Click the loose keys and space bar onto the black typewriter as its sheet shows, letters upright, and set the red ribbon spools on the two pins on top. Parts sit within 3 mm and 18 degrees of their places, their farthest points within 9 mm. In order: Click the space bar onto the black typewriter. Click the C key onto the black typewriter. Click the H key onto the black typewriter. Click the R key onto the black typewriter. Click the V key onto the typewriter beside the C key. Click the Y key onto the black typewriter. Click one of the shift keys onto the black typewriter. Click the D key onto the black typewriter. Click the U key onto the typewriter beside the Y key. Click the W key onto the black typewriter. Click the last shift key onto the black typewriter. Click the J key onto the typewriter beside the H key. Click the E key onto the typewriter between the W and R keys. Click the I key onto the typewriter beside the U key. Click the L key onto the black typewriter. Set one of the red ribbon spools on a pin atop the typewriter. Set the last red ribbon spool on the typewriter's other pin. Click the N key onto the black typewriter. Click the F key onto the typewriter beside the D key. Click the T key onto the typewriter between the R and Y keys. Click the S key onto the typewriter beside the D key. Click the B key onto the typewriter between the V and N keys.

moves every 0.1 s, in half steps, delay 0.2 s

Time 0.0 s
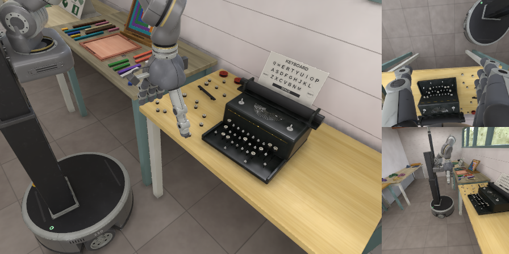C542 R487615391500600500442500581152t500408676i530590678m500590678r470590678e436523473

hold
B500500498
B500500493
B500500485
B500500478
R500500498 B500500471
B500500464
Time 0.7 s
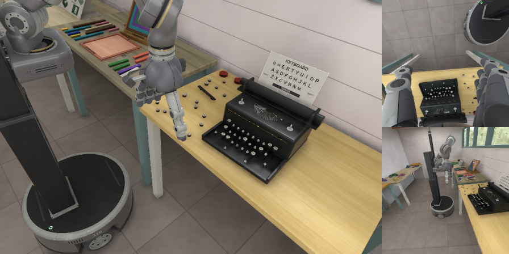C542 R484615385500600500445500583152t500408676i530590678m500590678r470590678e437523470

R498500499 B500500458
B500500452
B500500447
B500500441
B500500436
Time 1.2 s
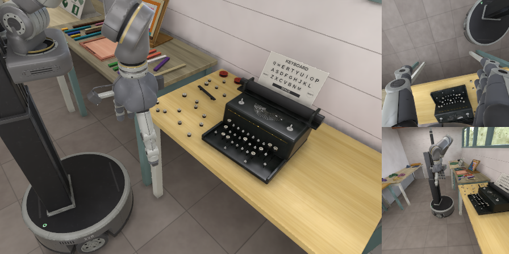C542 R468615364500600500460500592152t500408676i530590678m500590678r470590678e436523454

R499500498 B500500432
B500500429
B500500425
B500500422
B500500420
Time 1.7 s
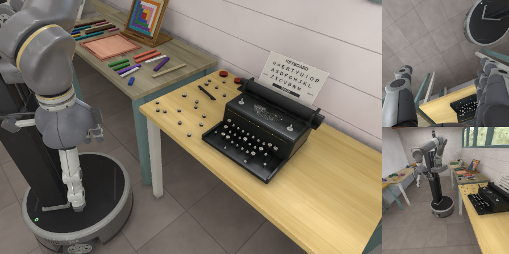C542 R436615335500600500485500599152t500408676i530590678m500590678r470590678e430523431

B500500419
B500500418
B500500418
B500500418
B500500419
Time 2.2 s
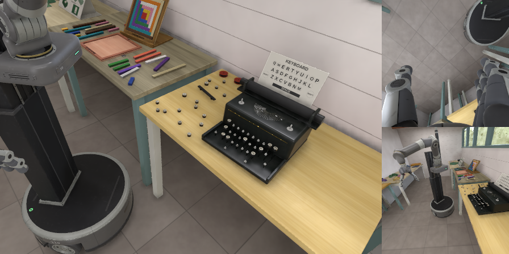C542 R391615314500600500517500599152t500408676i530590678m500590678r470590678e415523408

B500500421
B500500423
B500500427
B500500430
B500500434
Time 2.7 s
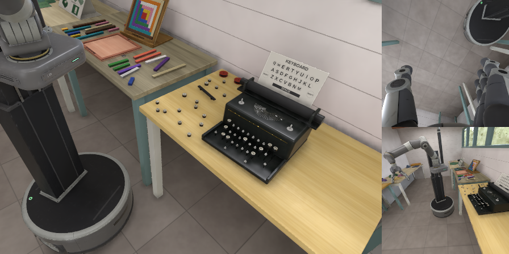C542 R344615308500600500545500589152t500408676i530590678m500590678r470590678e394523391

B500500438
B500500444
B500500449
B500500455
B500500461
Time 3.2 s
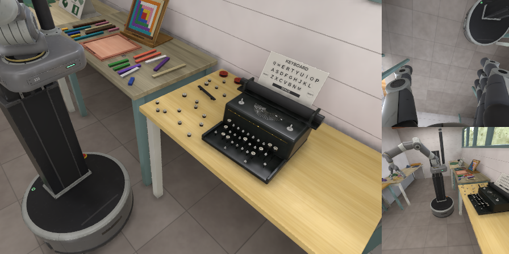C542 R308615314500600500565500576152t500408676i530590678m500590678r470590678e375523382

R502498500 B500500468
B500500475
R502500500 B500500482
R502500500 B500500488
R504500500
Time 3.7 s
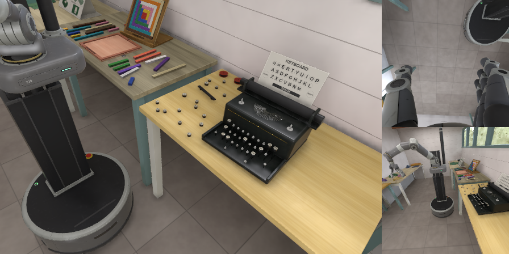C542 R291614319500600500573500569152t500408676i530590678m500590678r470590678e367523380

R502500500 B504500499
B512500501
B522500501
B530500500
B538500500
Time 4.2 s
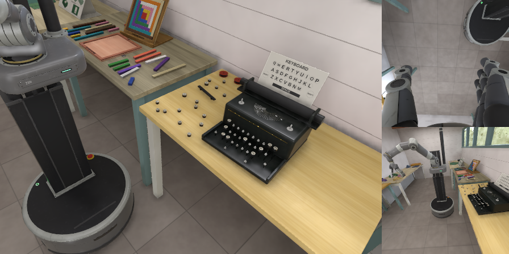C542 R292614318500600500574500568152t500408676i530590678m500590678r470590678e367523378

B545500500
B551500500
B556500500
B561500500
B565500499
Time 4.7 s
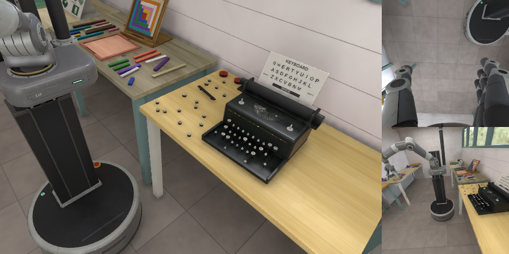C542 R308615300500600500574500568152t500408676i530590678m500590678r470590678e382523361

B568500499
B569500500
B568500500
B567500499
B566500499
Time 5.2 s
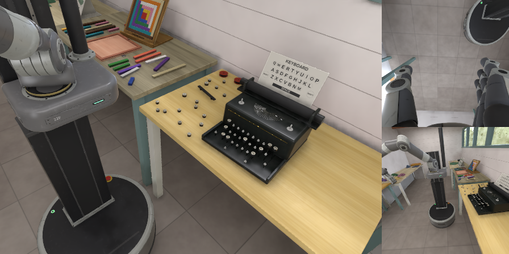C542 R336615270500600500574500568152t500408676i530590678m500590678r470590678e411523329

B562500500
B558500500
B552500500
B546500500
B539500500
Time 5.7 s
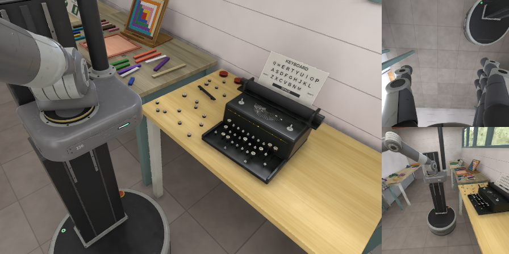C542 R356615247500600500574500567152t500408676i530590678m500590678r470590678e430523309

B532500499
B523500499
B515500500
hold
B501500503
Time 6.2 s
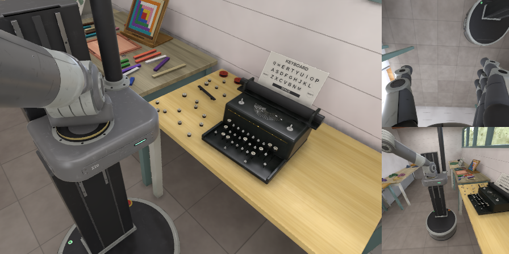C542 R368615234500600500574500567152t500408676i530590678m500590678r470590678e443523294

B499500509
B500500516
B500500523
R504500500 B500500530
R502498500 B500500536
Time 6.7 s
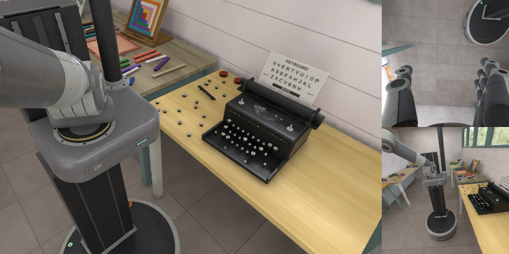C542 R375615231500600500571500571152t500408676i530590678m500590678r470590678e448523293

B500500541
B500500547
R502500500 B500500553
B500500558
B500500562
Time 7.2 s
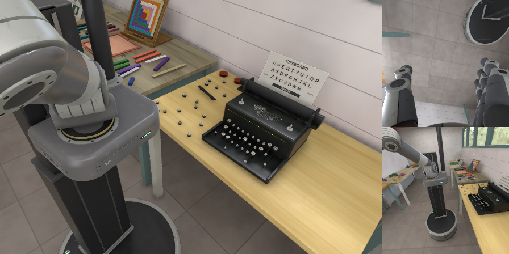C542 R401614224500600500558500581152t500408676i530590678m500590678r470590678e463523298

B500500566
R500500500 B500500570
B500500574
B500500577
B500500579
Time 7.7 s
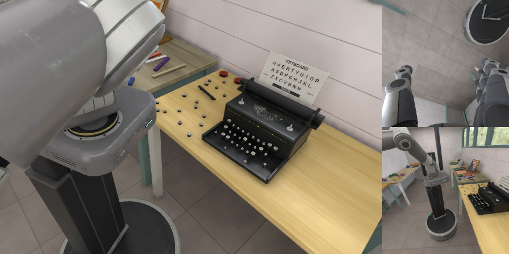C542 R438615222500600500538500593152t500408676i530590678m500590678r470590678e478523307

B500500581
B500500582
R502500501 B500500583
B500500583
B500500583
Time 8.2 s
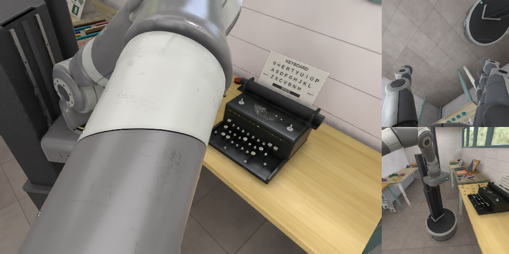C542 R491615235500600500504500600152t500408676i530590678m500590678r470590678e501523330

B500500581
B500500580
B500500578
B500500575
B500500572
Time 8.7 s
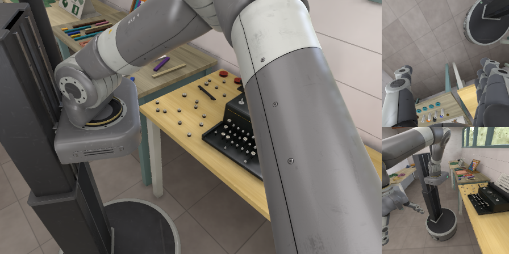C542 R532615261500600500473500596152t500408676i530590678m500590678r470590678e513523356

B500500568
R497500499 B500500564
B500500560
B500500555
B500500549
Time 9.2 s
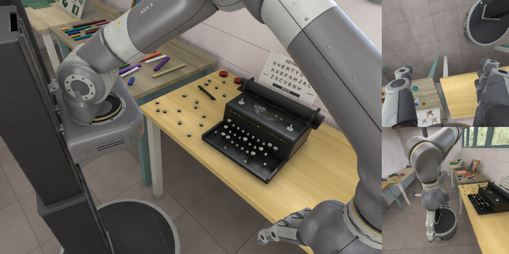C542 R557615289500600500451500587152t500408676i530590678m500590678r470590678e516523374

B500500544
B500500538
B500500532
R500500498 B500500525
B500500519
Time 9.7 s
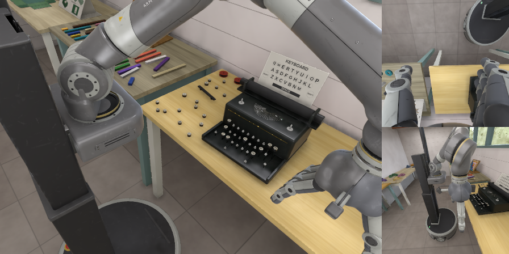C542 R571615313500600500437500578152t500408676i530590678m500590678r470590678e516523391

B500500512
R498500498 B500500506
hold
hold
hold
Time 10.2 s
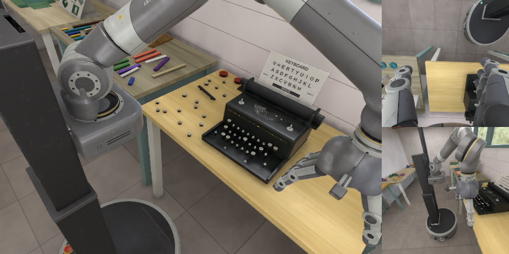C542 R574615320500600500433500574152t500408676i530590678m500590678r470590678e515523396

hold
E505500
E526501
E558503
E588505
E605506
E603506
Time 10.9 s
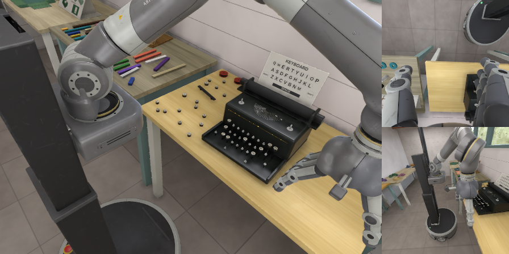C542 R574615320500600500433500574152t500408676i530590678m500590678r470590678e515523396

E582504
E549503
hold
hold
hold
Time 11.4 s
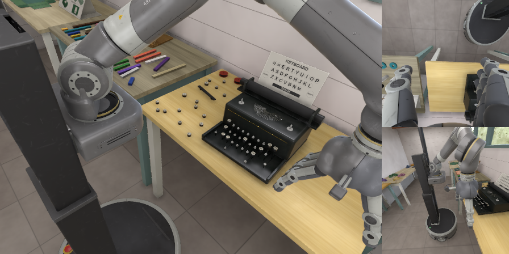C542 R574615320500600500433500574152t500408676i530590678m500590678r470590678e515523396

hold
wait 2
R500502500
R500508500e500508500
R500520500e500520500
R500532500e500532500
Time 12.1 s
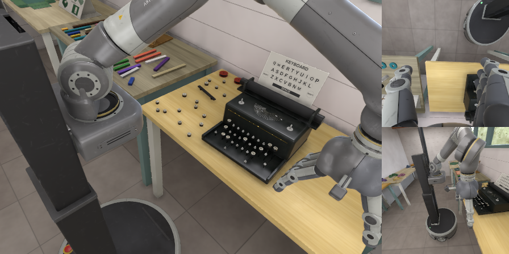C542 R574616320500600500433500574152t500408676i530590678m500590678r470590678e515524396

R500542500e500540500
R500550500e502544501
R500548500e502544501
R499542502e500542500
R499542502e499542502
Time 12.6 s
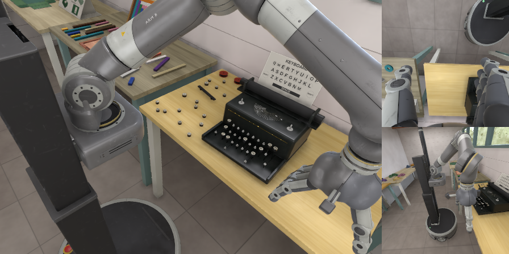C542 R574627320500600500433500574152t500408676i530590678m500590678r470590678e515535396

R500542500e500542500
R500540500e500542500
R500540500e500542500
R500538500e500540500
R500538500e500538500
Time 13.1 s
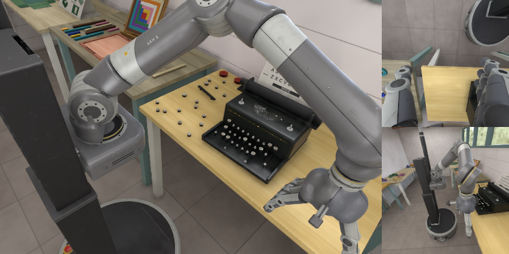C542 R574638320500600500433500574152t500408676i530590678m500590678r470590678e515544396

R500538500e500538500
R500538500e500538500
R500536500e500538500
R500538500e500538500
R499536502e497538501
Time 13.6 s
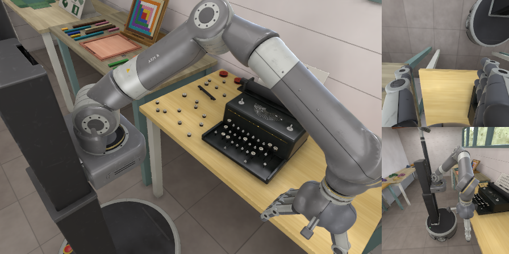C542 R574649320500600500433500574152t500408676i530590678m500590678r470590678e515555396

R499526502e496536500
R500512500
hold
hold
hold
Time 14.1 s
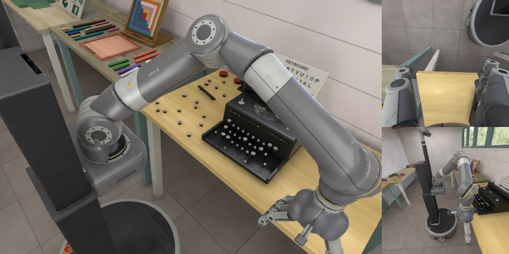C542 R574655320500600500433500574152t500408676i530590678m500590678r470590678e515564396

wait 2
Ri500502499r500502499
Ri500511495r500511495
Ri500517491r500517491
Ri500523487r500523487
Ri500521487r500521487
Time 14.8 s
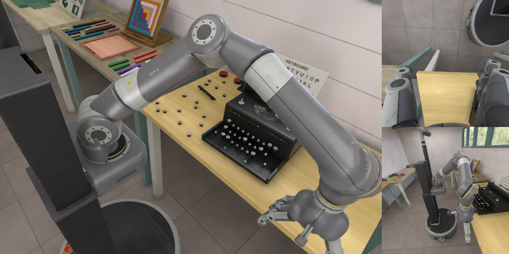C542 R574656320500600500433500574152t500408676i530599674m500590678r470599674e515564396

Ri500518487r500518487
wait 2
Ri500504496r500504496
R498494503
R494484510
R485472530
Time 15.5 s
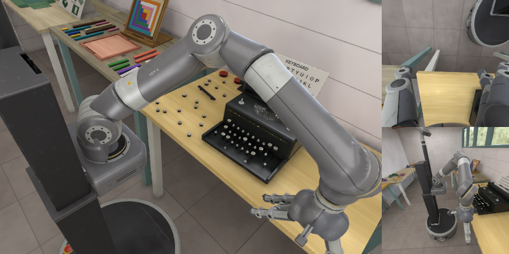C542 R574656320500600500433500574152t500407676i530622660m500590678r470622660e515564396

R473464558500498500500
R463464587
R455468606500496500500
R452474611500494500500
R454478612501492503500
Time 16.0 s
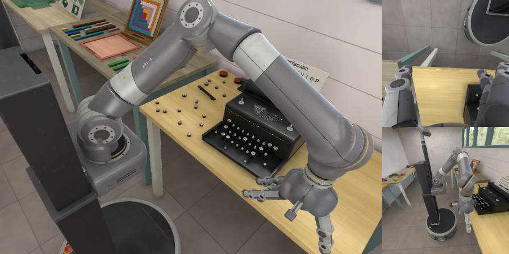C542 R567647335501600500432501573152t500407676i530622660m500590678r470622660e501553410

R456482608501490503500
R461486604502490501500e414464536
R461486600502490501500e413462519
R463488596501488503500e419468513
R466490596501484503500e426478515
